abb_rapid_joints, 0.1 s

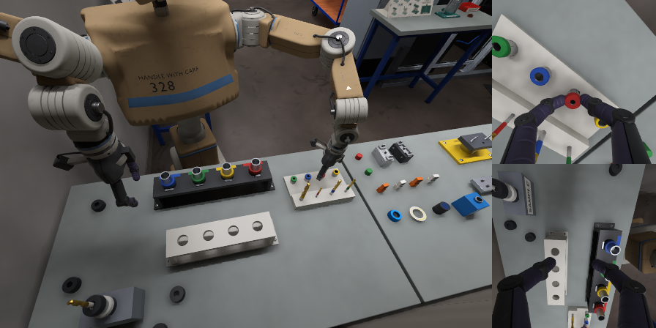R joints 135 16 -123 89 -74 43 -11, 416 -209 291, 0 0 -100, -97 23 0, 52, tips 0 -35 146, 0 34 146. L joints 96 37 -120 70 -66 13 62, 458 390 40, 0 0 -100, -46 89 0, 17, tips 0 15 145, 0 -18 146. Torso joints 547. Base. Camera 752 -92 738, -53 27 -81, 43 90 2
T_ROB_R: MoveAbsJ [135.3,16.5,-122.8,88.7,-74.0,42.8,-10.9], vmax, fine, tool0;
T_ROB_R: g_MoveTo 52.5;
T_ROB_R: Set_thumb [0.0,-34.7,145.8];
T_ROB_R: Set_index [0.0,34.4,146.4];
T_ROB_L: MoveAbsJ [96.0,37.5,-120.0,69.8,-65.9,12.6,61.5], vmax, fine, tool0;
T_ROB_L: g_MoveTo 17.0;
T_ROB_L: Set_thumb [0.0,15.5,145.3];
T_ROB_L: Set_index [0.0,-18.1,145.8];
Set_torso [547.2];
Set_base [0.0,0.0,0.0];

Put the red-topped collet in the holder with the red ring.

T_ROB_R: g_MoveTo 52.6;
T_ROB_R: Set_thumb [0.0,-35.2,145.9];
T_ROB_R: Set_index [0.0,34.2,146.3];
T_ROB_L: g_MoveTo 2.2;
T_ROB_L: Set_thumb [0.0,10.5,143.3];
T_ROB_L: Set_index [0.0,-9.1,142.8];
Set_base [-0.1,0.0,0.0];
